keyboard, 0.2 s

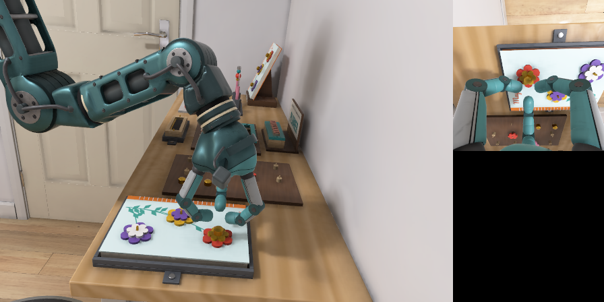R 15 316 459, 0 100 0, -84 0 54, 24, tips 0 -20 136, 17 10 136, -17 10 137. Camera 371, 3 40 92, 100 -9 0

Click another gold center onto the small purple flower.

> a4 r1 w29 q3
